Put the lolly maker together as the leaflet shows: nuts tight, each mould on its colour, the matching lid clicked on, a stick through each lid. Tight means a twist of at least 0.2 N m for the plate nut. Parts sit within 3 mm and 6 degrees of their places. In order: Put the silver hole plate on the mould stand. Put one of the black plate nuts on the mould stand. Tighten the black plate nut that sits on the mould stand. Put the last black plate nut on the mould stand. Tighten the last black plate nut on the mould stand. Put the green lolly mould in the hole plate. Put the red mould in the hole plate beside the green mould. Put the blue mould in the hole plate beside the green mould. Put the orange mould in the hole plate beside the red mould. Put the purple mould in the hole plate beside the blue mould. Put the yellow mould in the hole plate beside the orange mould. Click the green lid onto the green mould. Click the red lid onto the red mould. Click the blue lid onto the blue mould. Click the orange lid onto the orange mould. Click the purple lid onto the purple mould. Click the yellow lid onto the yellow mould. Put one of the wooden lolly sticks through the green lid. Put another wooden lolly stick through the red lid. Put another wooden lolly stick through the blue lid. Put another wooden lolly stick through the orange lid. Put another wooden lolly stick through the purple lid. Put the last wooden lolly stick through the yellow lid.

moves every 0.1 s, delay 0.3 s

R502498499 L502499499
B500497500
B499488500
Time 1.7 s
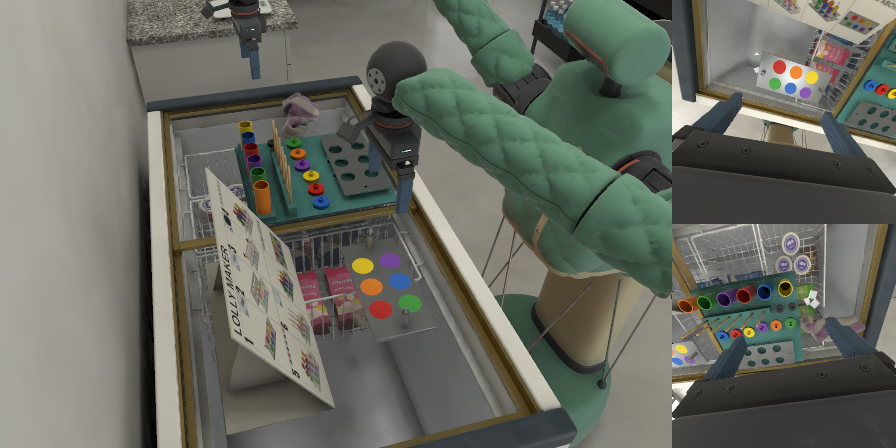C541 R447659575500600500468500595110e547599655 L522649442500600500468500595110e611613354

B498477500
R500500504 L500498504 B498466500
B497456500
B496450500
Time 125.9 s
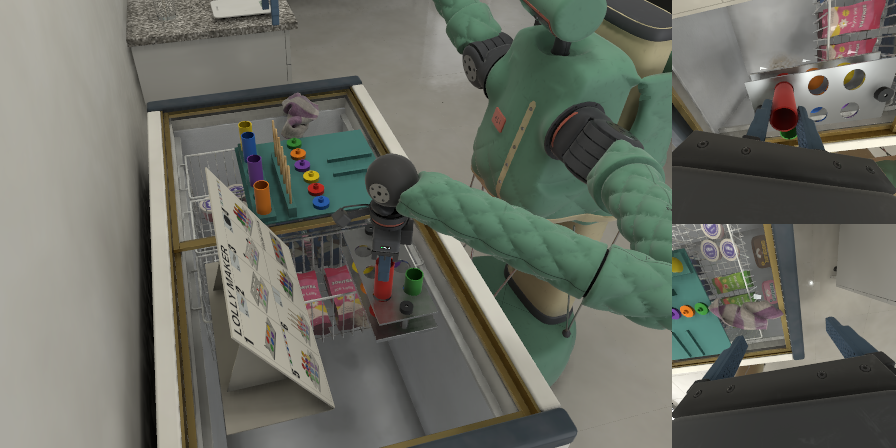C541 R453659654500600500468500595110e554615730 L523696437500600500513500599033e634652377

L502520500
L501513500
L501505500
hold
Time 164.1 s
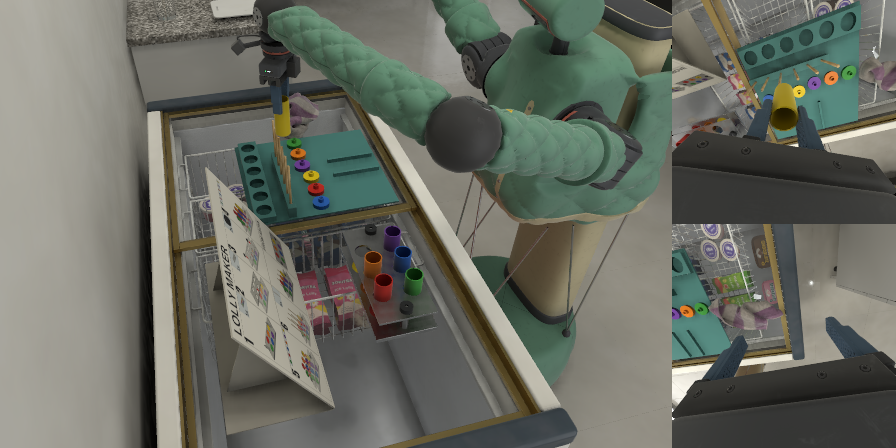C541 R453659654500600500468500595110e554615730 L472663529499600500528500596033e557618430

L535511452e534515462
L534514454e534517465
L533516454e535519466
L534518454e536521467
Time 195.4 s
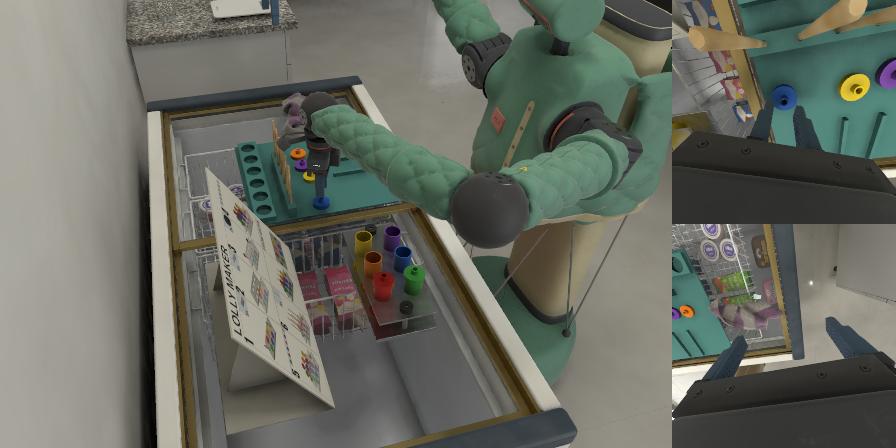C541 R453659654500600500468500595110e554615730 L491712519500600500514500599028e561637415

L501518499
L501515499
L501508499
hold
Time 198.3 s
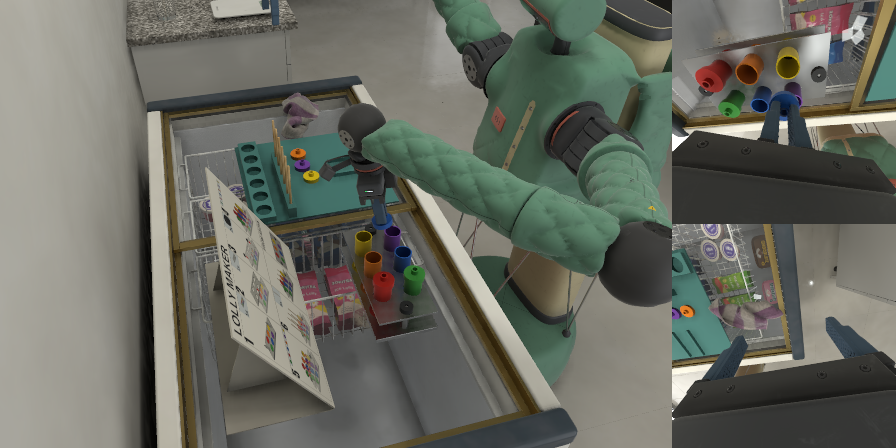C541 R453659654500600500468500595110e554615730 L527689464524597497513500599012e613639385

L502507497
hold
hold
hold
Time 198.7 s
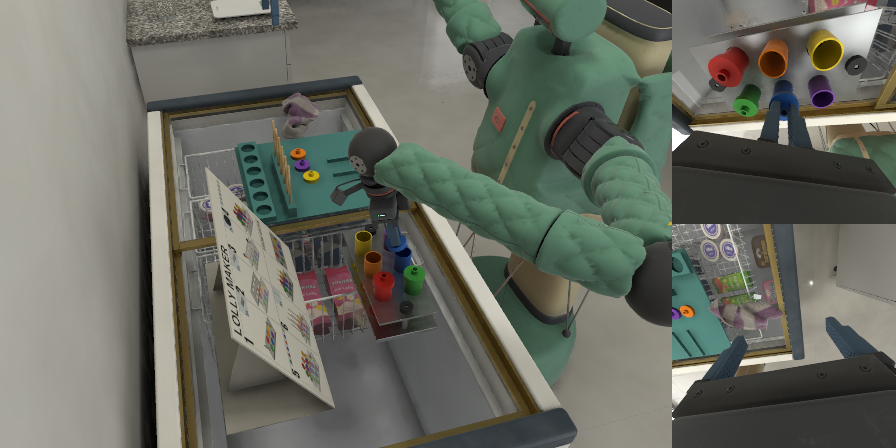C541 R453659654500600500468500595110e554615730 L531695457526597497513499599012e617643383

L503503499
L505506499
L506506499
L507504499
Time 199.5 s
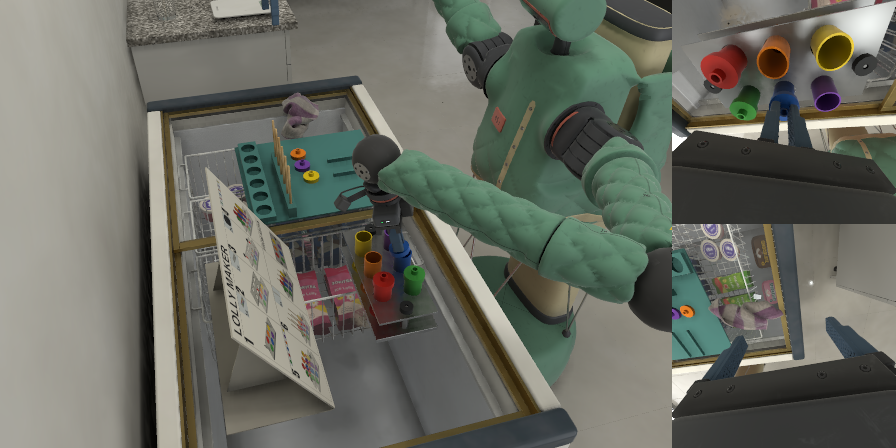C541 R453659654500600500468500595110e554615730 L533698457526597497514500599012e619645382

L504501499500500503500
L504501499500500506500
L504501499501500510500
L503502499502500513500
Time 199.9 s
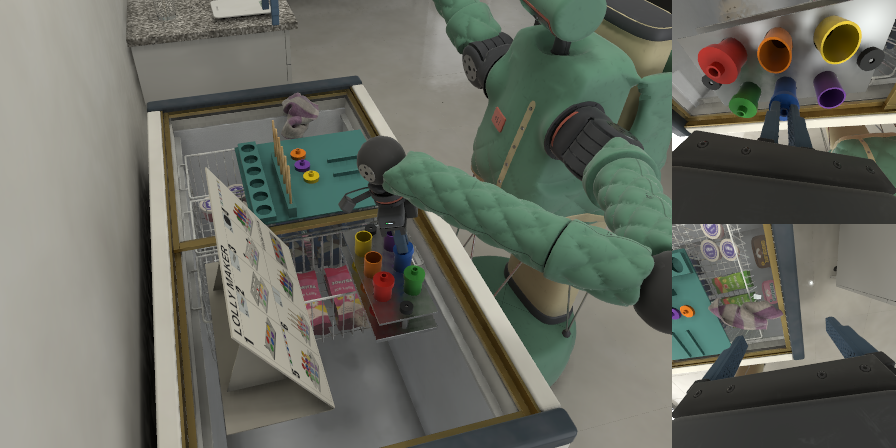C541 R453659654500600500468500595110e554615730 L535699457524597497513500599012e621646381

L501503500502500514500e521508494
L499504500502500514500
L499502500502500509500
L501501500
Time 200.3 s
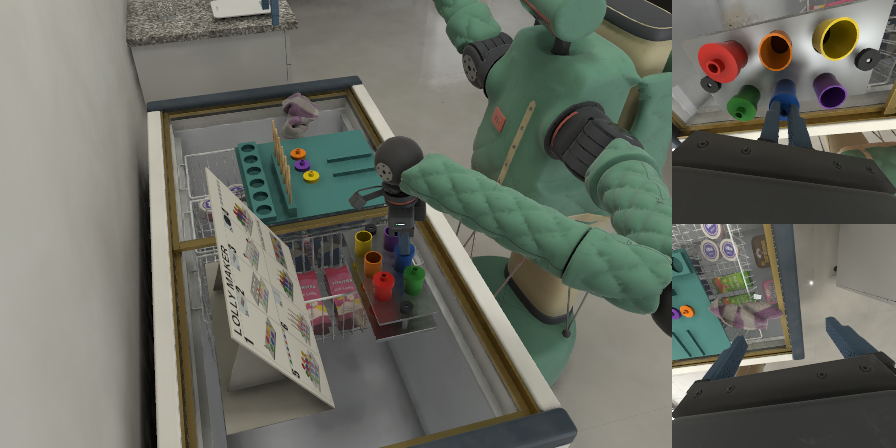C541 R453659654500600500468500595110e554615730 L535700457508600499514500599012e630649379

hold
hold
L501504500500500500500
L501507499
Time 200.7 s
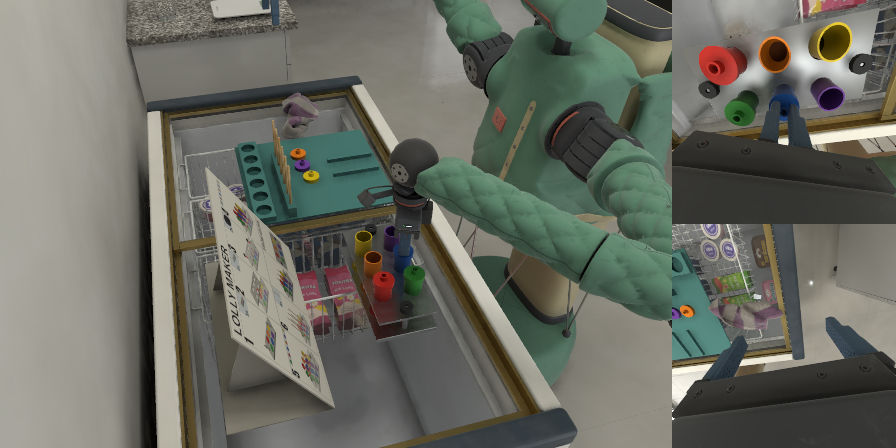C541 R453659654500600500468500595110e554615730 L535701457500600500514500599012e633650378

L501509499
L501510499
hold
L501508499
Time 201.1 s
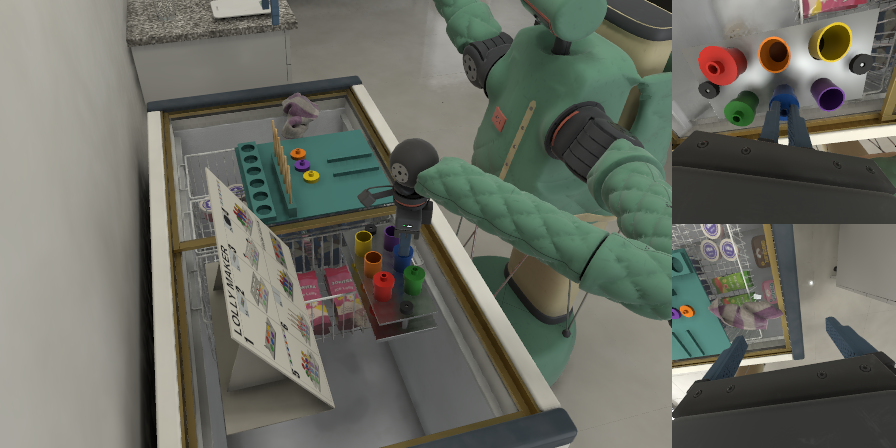C541 R453659654500600500468500595110e554615730 L535701457500600500514500599012e633651378

L501504499
L502501499
L502501500
hold
hold
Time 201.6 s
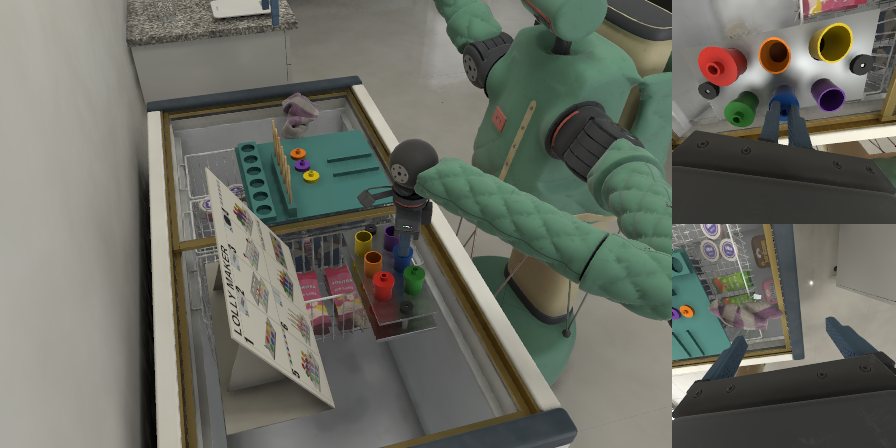C541 R453659654500600500468500595110e553615730 L535701457500600500514500599012e633651378

hold
L502501499500500500516
hold
hold
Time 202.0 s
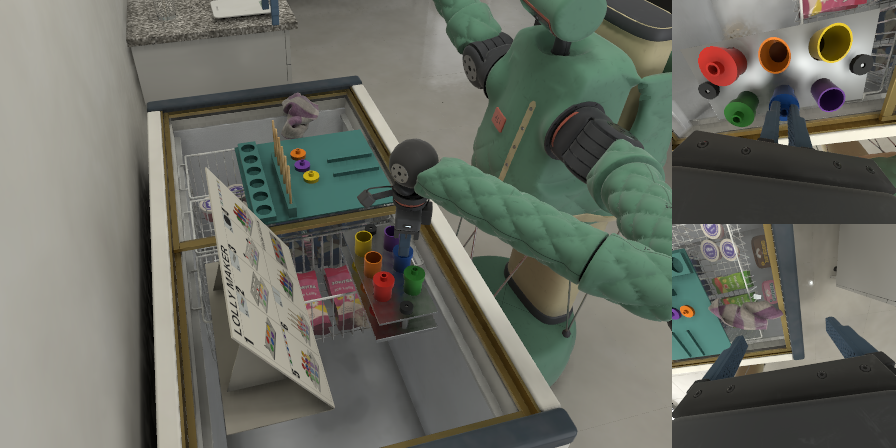C541 R453659654500600500468500595110e554615730 L535701457500600500514500599012e633651378

hold
L501499500
L501494500
L500487501500501500500
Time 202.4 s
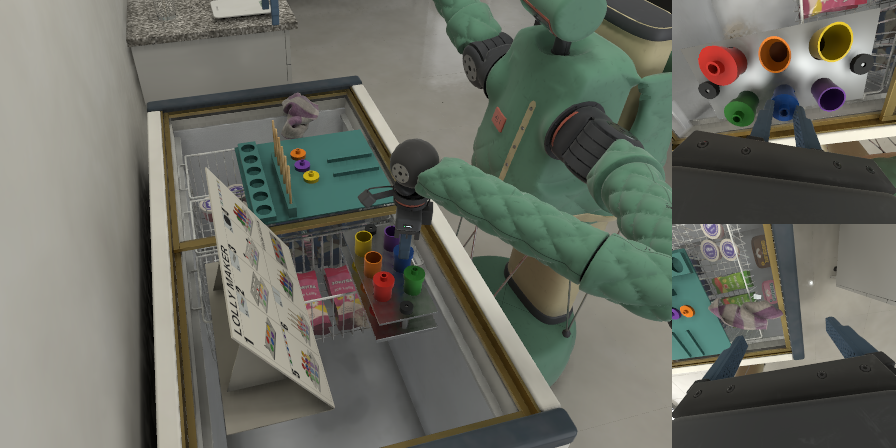C541 R453659654500600500468500595110e554615730 L535701457499600500514500599028e633651378

L496476509500504500500e486486505
L491471519500507500500e476479508
L483475534500510500500e459476513
L477485545500510500500e447478517
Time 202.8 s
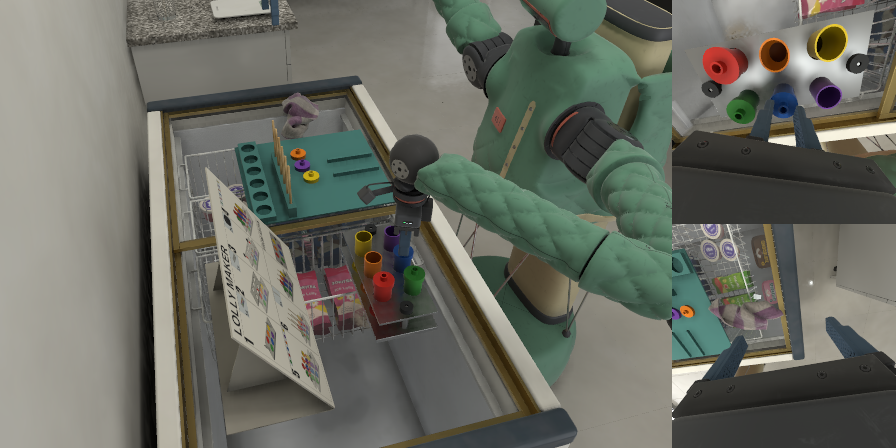C541 R453658653500600500468500595110e554615730 L534696458500600500516500599028e632649378

L473494551500509500500e440479521
L473499551500508500500e441482523
L473502551501507500500e440485526
L474503550501506500500e443489527
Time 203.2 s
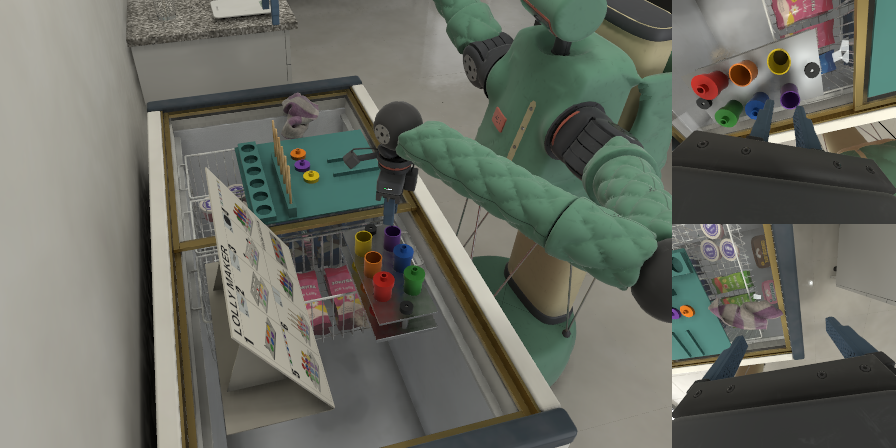C541 R453659654500600500468500595110e554615730 L527689472500600500527500596028e619641383

L475504550500505501500e444491529
L475505549500505501500e445493532
L474505550501505501500e446494535
L473505551501505500500e447496537
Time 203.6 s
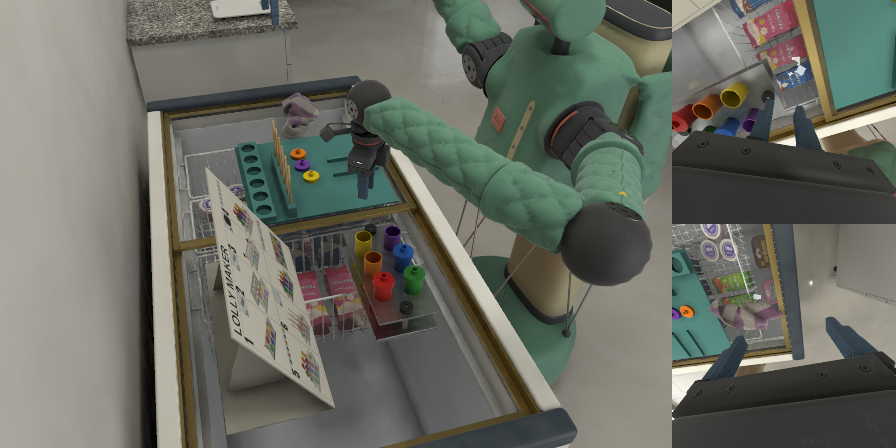C541 R453659654500600500468500595110e554615730 L515691494501600500537500593028e596634393

L474504550500505500500e449498539
L474505551500505501500e450500541
L474504550501505501500e453501543
L474504549501505501500e456502543
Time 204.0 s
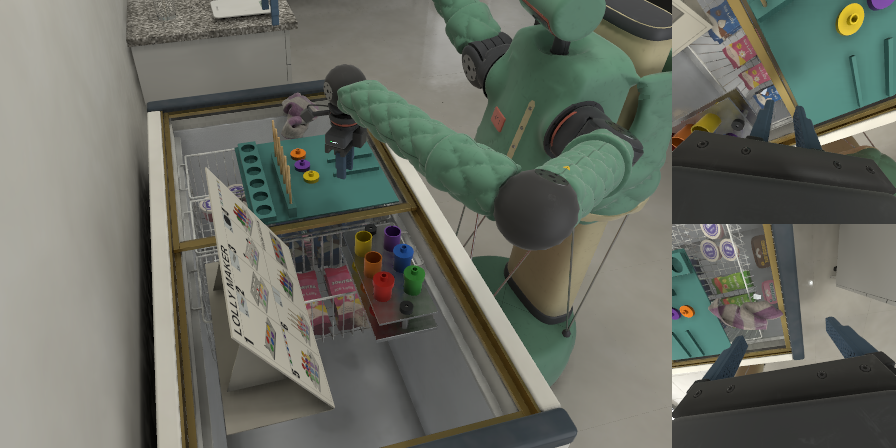C541 R453659654500600500468500595110e554615730 L502693518501600500544500590028e570629411

L474505550501505501500e457504546
L474505550500505501500e459506547
L474506550500506501500e461508548
L474508550500507501500e462510549
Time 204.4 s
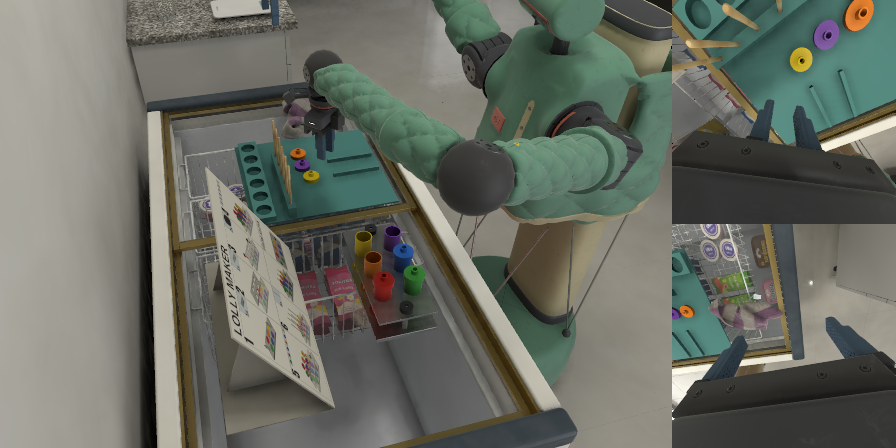C541 R453659654500600500468500595110e554615730 L492696536500600500550500587028e556629425

L475513548501509500500e464516548
L477518543501509500500e468518545
L482524533501507501500
L490526519
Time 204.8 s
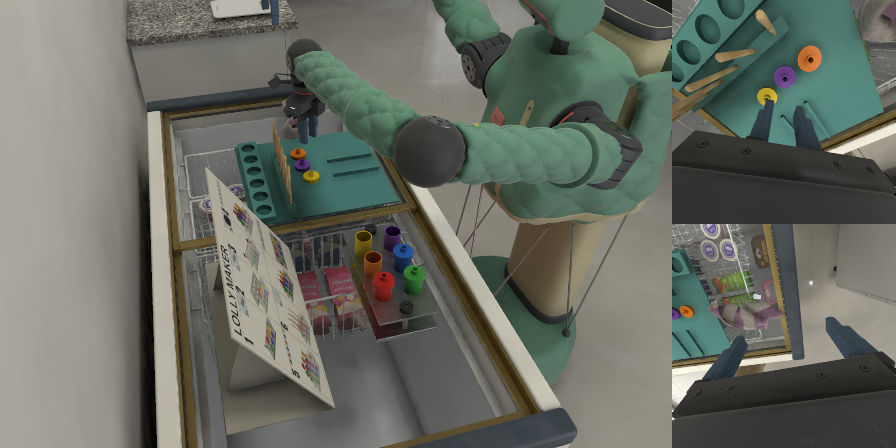C541 R453659654500600500468500595110e554615730 L480700560501600500559500581028e538631448

L496521508500501501500
L500513502
L501505499
hold
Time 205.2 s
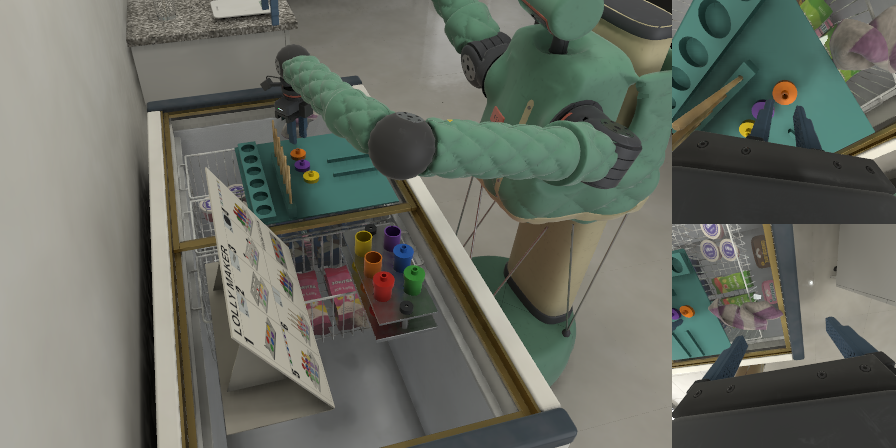C541 R453659654500600500468500595110e554615730 L475710570500600500564500577028e532636457

hold
hold
L501507499
L501515499
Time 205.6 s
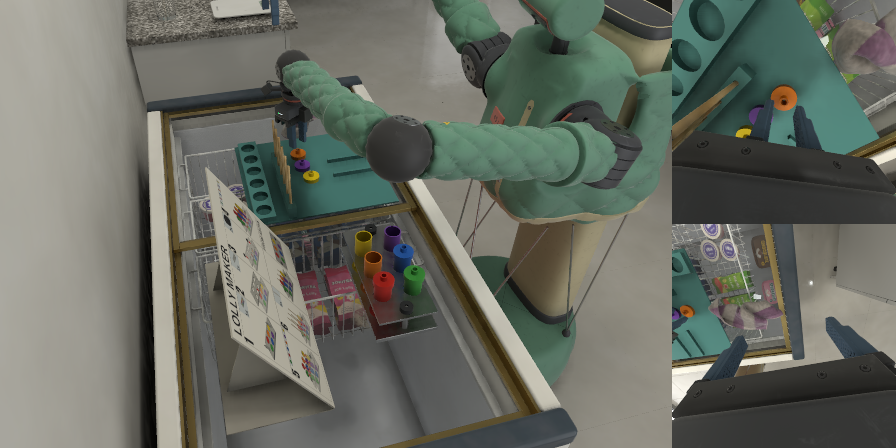C541 R453659654500600500468500595110e554615730 L474712570500600500564500577028e531638458

L501518499
L501514500
L502508500
hold
hold
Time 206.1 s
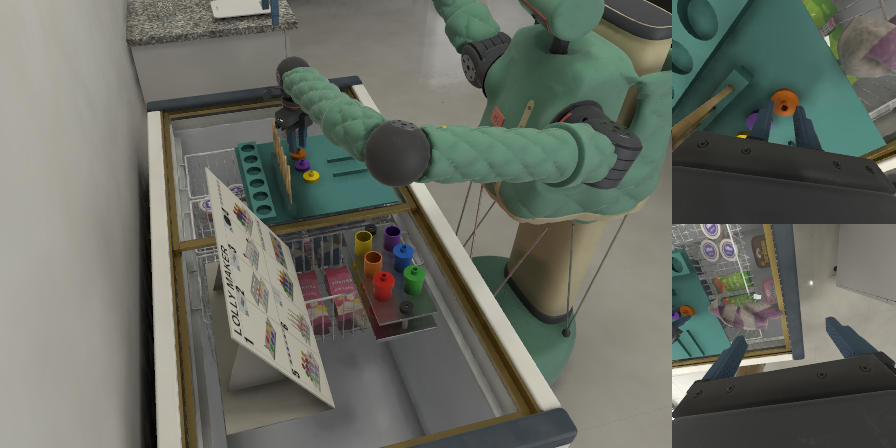C541 R453659654500600500468500595110e554615730 L474717570500600500564500577028e530641458

hold
L501499499500500500472
hold
hold
hold
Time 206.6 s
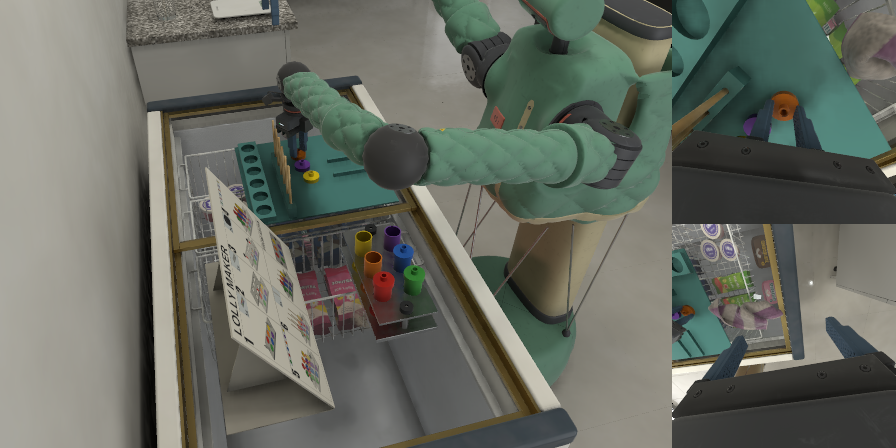C541 R453659654500600500468500595110e554615730 L474720570500600500564500577028e529643458

L501498500
L501493500e499497505
L501484499
L502470498
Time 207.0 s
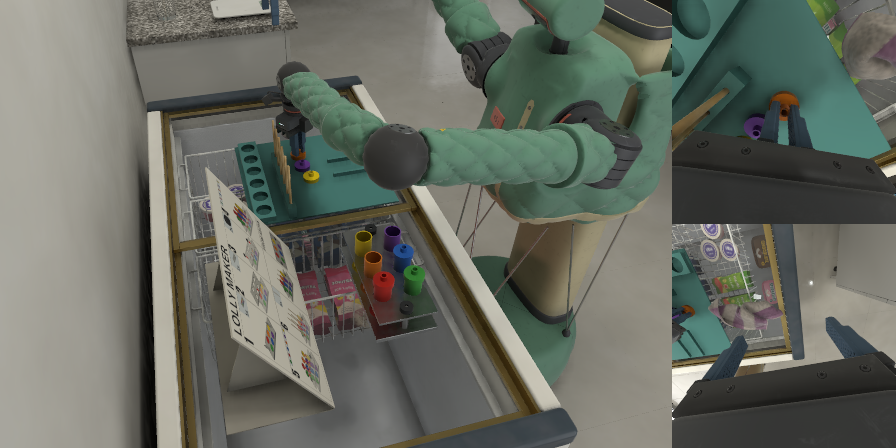C541 R453659654500600500468500595110e554615730 L474720570500600500564500577013e529643458

L503460495
L506457485
L510463473
L515470460500499499500e520489470
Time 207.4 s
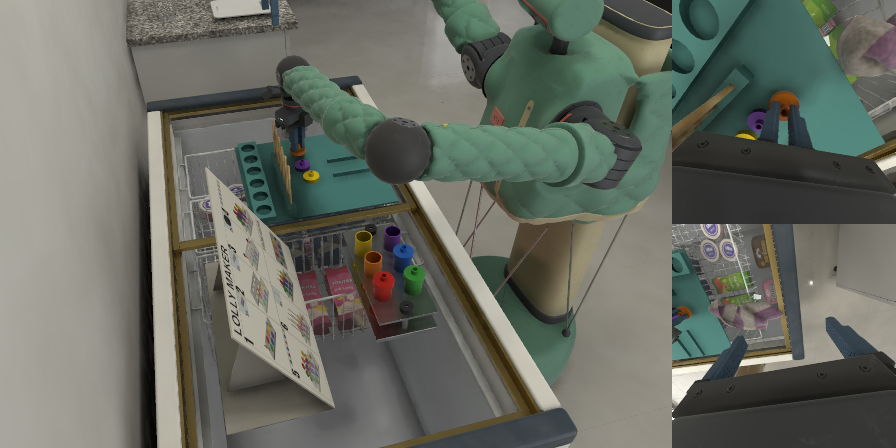C541 R453659654500600500468500595110e554615730 L475711570500600500564500577013e532637457

L519478451500498498500e524492463
L520486447499496497500e525497461
L520489445499494497500e526501461
L521492444499493496500e527502462
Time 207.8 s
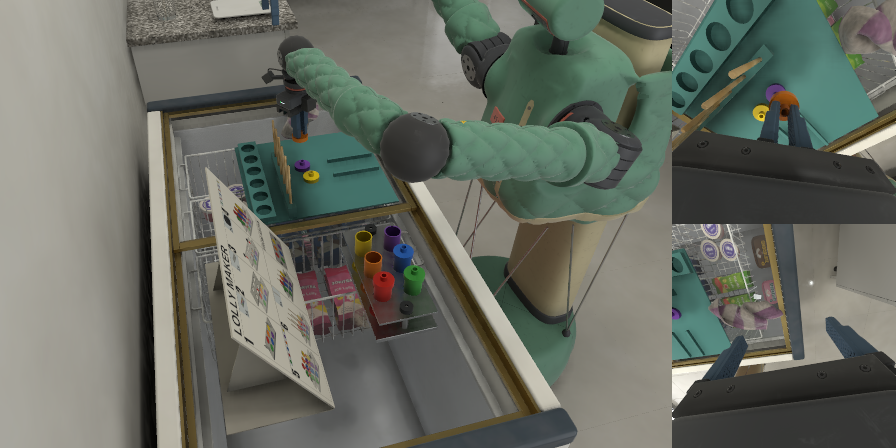C541 R453659654500600500468500595110e554615730 L479697557500600500563500577013e541631444

L521493444499494496500e529503463
L521493444498494496500e529504465
L521493445498494497500e530506466
L521492444498494497500e533504466
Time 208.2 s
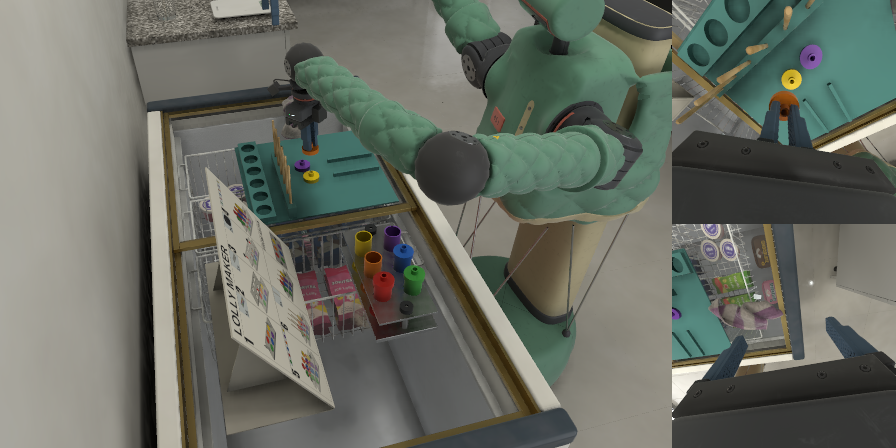C541 R453659654500600500468500595110e554615730 L486694537504600500558498582013e550630430

L521492444499495497500e534505468
L521492444498495496500e534504471
L521492445498494496500e534505473
L521492444498494497500e535507474
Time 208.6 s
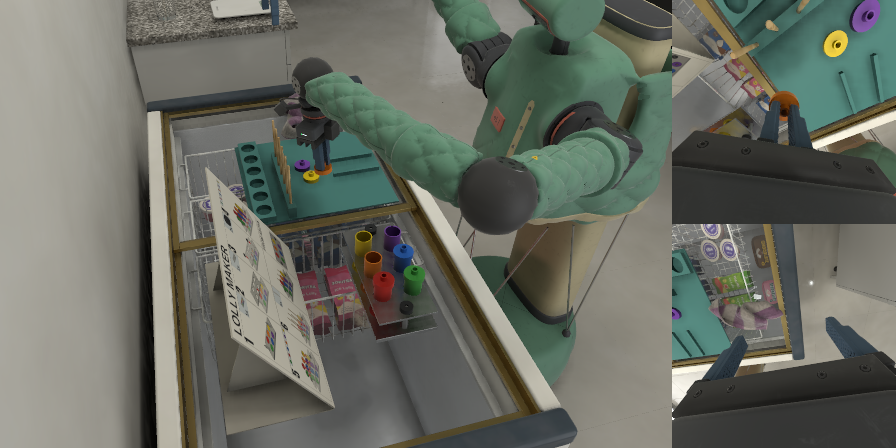C541 R453659654500600500468500595110e554615730 L495691511509600498550497587013e570631411

L521493444498494497500e535508475
L521495444498494496500e534509477
L521496443497493496500e534509479
L521500445497491495500e531510482
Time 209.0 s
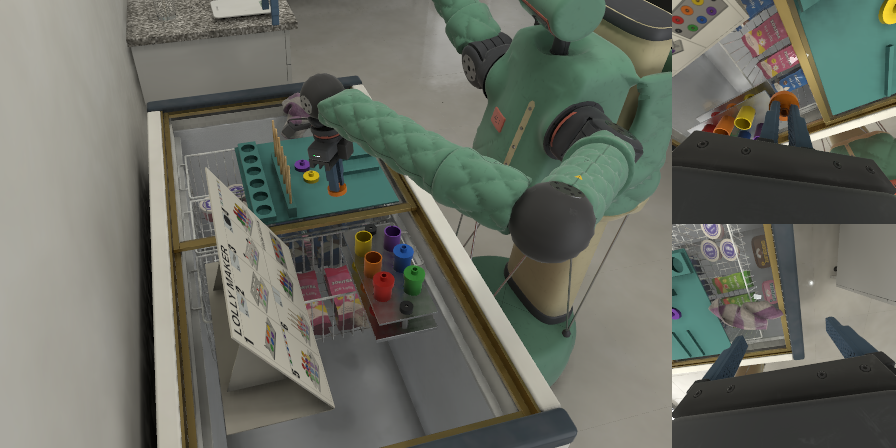C541 R453659654500600500468500595110e554615730 L503688488514599497542497591013e586633398

L521505446496490495500e529511484
L517513457496491495500e520512488
L512518469497494496500e511512492
L507517483
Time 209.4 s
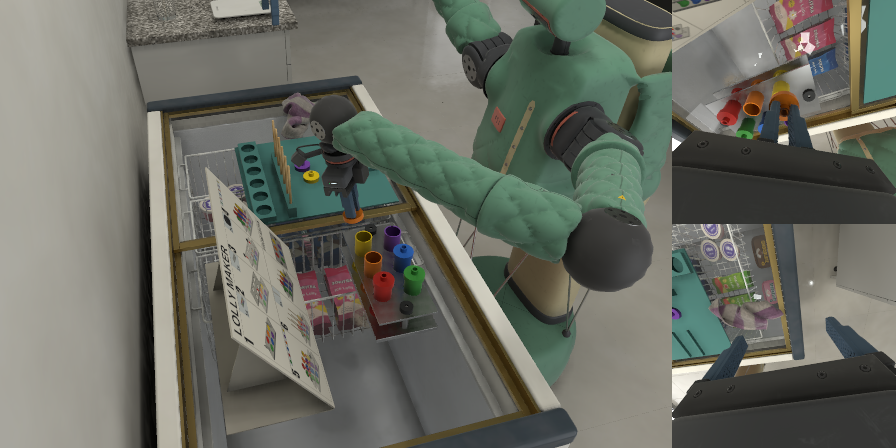C541 R453659654500600500468500595110e554615730 L511688465520598496531498595013e602637389

L503511493499499499500
L502505498
hold
hold
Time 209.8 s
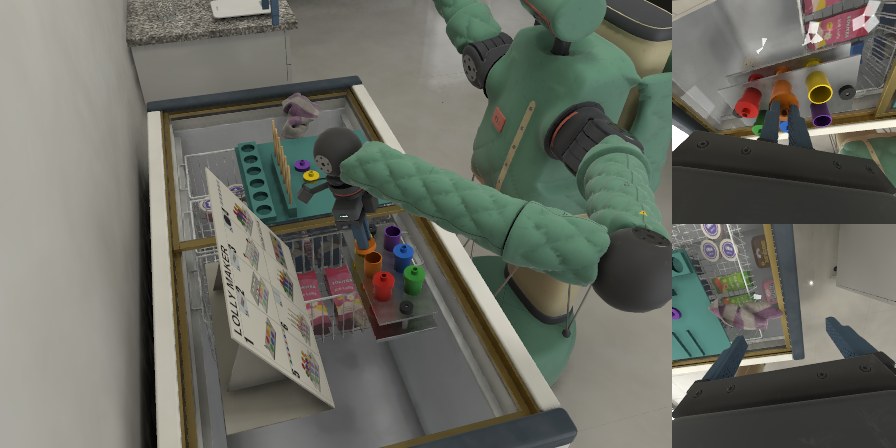C541 R453659654500600500468500595110e554615730 L515694454525597494525499597013e606640387

hold
L503503499
L505506498
L506506498
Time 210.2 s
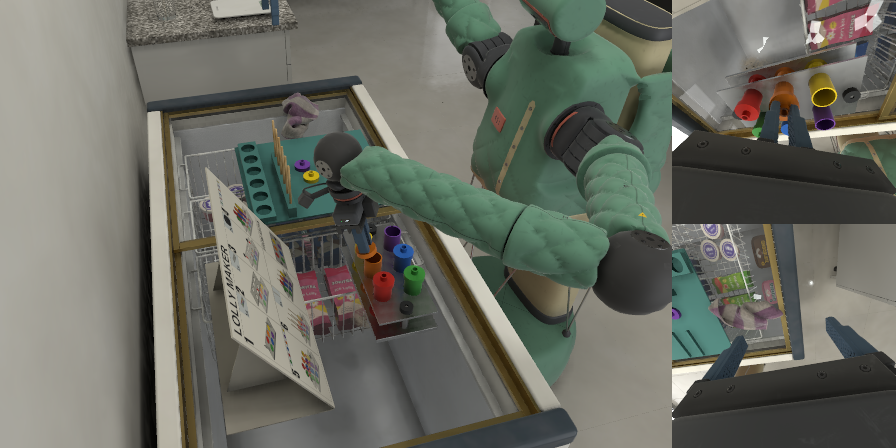C541 R453659654500600500468500595110e554615730 L515696454526596493524500597013e606641387

L507504498
L507502499
L507500499
L506499499
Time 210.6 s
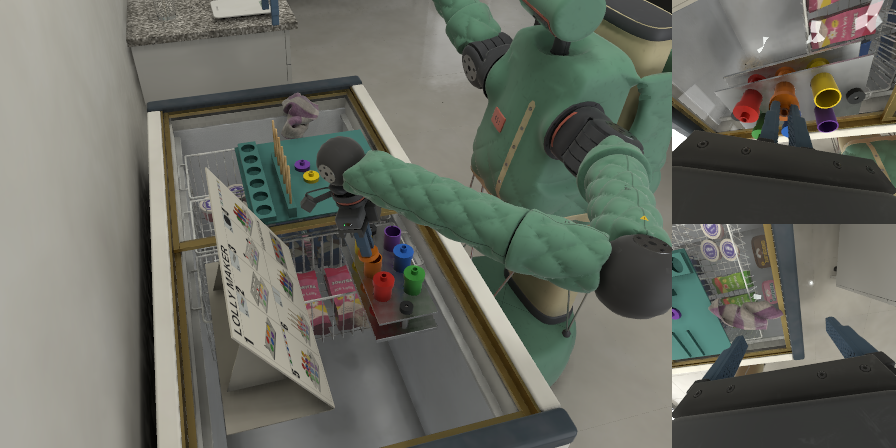C541 R453659654500600500468500595110e554615730 L517698453525596493524500597013e608642386

L505499498501500501500
L504500498501500503500
L504501499502500506500
L503502499502500510500
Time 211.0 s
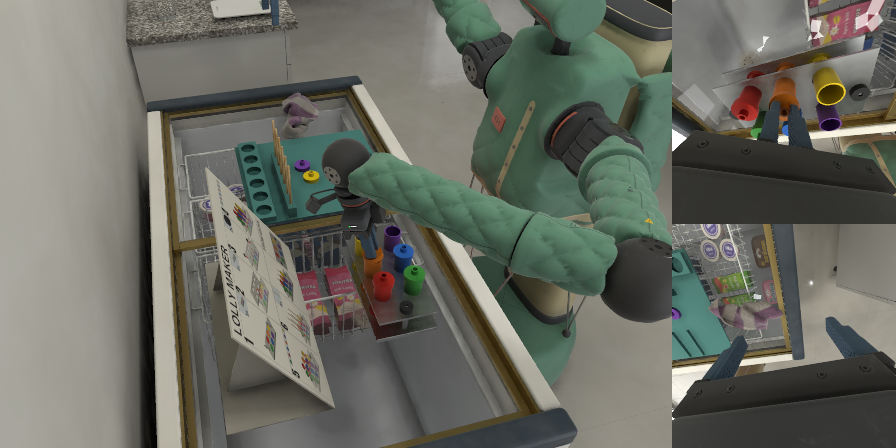C541 R453659654500600500468500595110e554615730 L519699453525597494524500597013e610643385

L503502499503500513500e519507493
L501503499503500514500
L500503500504500514500
hold
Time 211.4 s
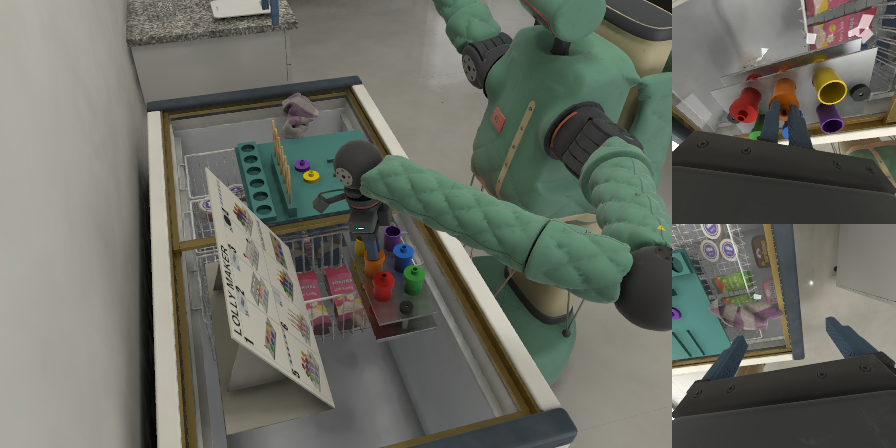C541 R453659654500600500468500595110e554615730 L520700452513599497524500597013e617646382

L500501499501500503500
hold
hold
L501504500
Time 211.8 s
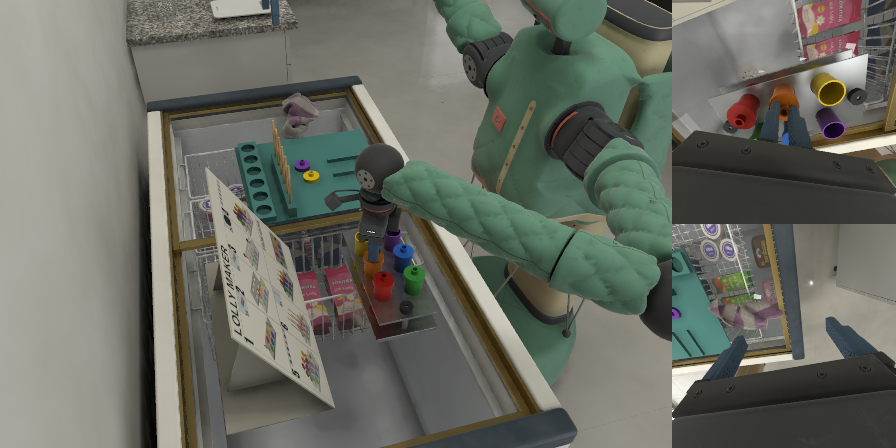C541 R453658654500600500468500595110e554615730 L519701453500600500524500597013e622648380

L502506500
L502508499
L501510499
hold
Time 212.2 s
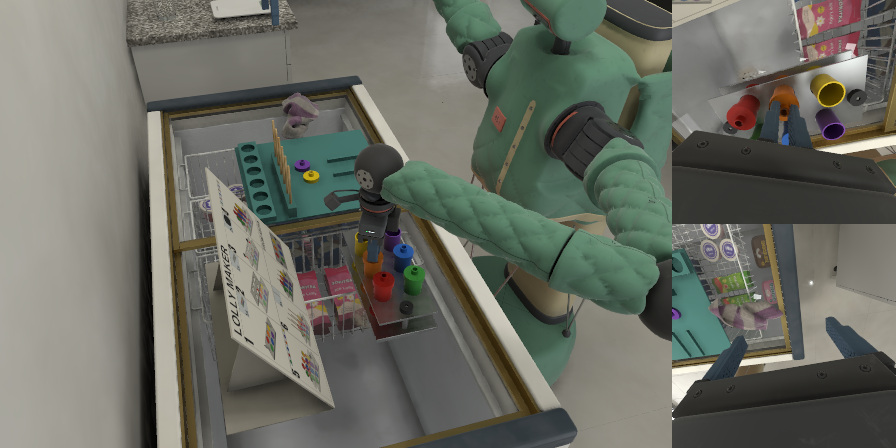C541 R453659654500600500468500595110e554615730 L519701453500600500524500597013e623648380

L501508500
L502504499
L502501499
hold
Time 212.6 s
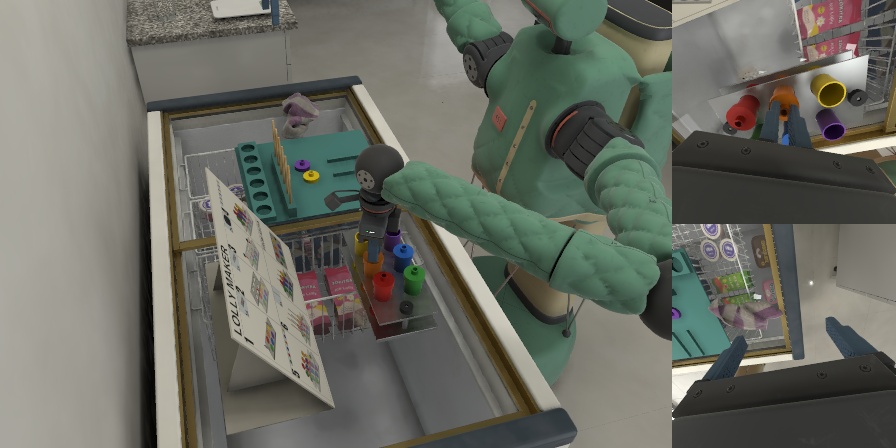C541 R453659654500600500468500595110e553615730 L519701453500600500524500597013e622649380

L502500500
hold
hold
L501501500500500500515
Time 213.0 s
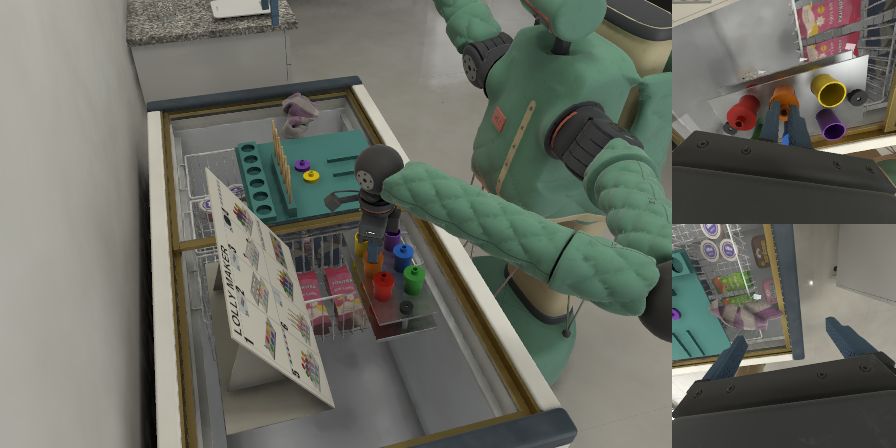C541 R453659654500600500468500595110e554615730 L519701453500600500524500597013e623649380

hold
hold
hold
L502499499
L502494499
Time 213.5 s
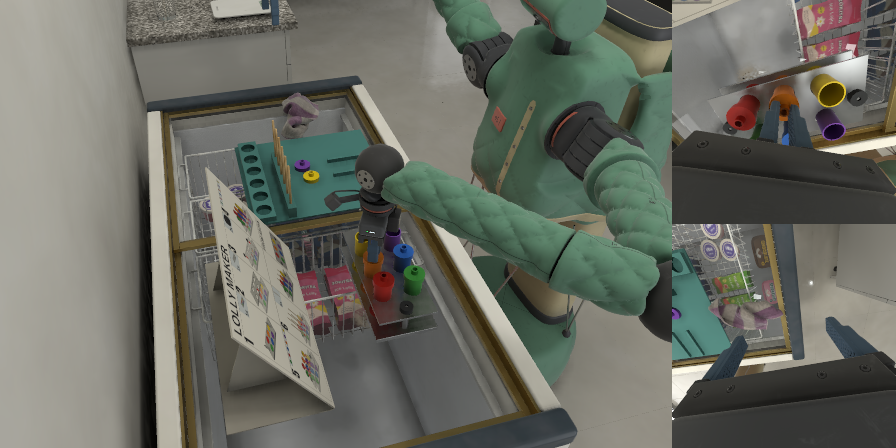C541 R453659654500600500468500595110e554615730 L519701453500600500524500597027e623649380

L501487501
L497476510500501500500e487487506
L493470521500503500500e478481510
L487474535500504500500e466479514
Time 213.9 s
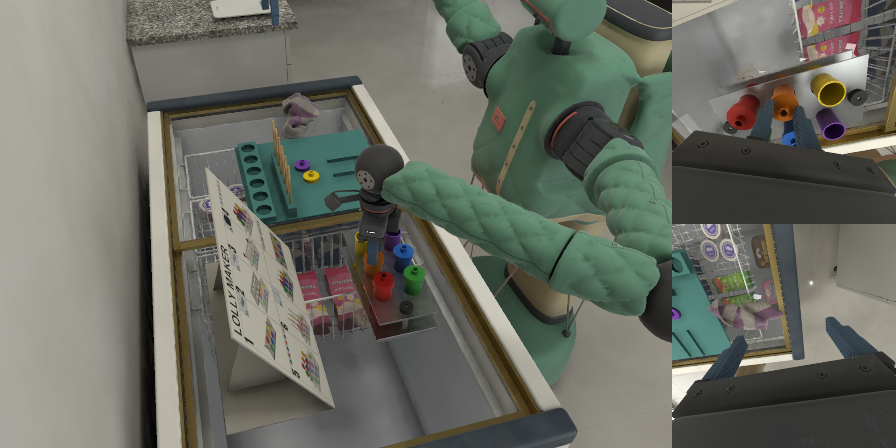C541 R453659654500600500468500595110e554615730 L519700452500600500524500597028e623649380

L482484546500504500500e455481518
L479493552500504500500e449483521
L479498554500503500500e447485524
L480501553500502501500e449488525
